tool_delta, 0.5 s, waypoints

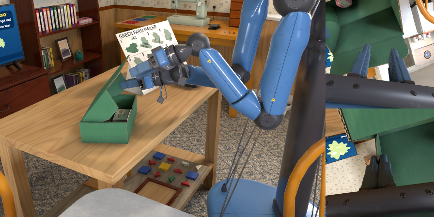R -154 455 1201, -96 24 11, -13 -8 -99, 6. L -90 353 1039, -89 44 7, -29 -44 -85, 37. Base. Camera 1343, 0 42 91, 100 1 0

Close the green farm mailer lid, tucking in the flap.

R500500502501501500499 L378467517525514581512 B500500500
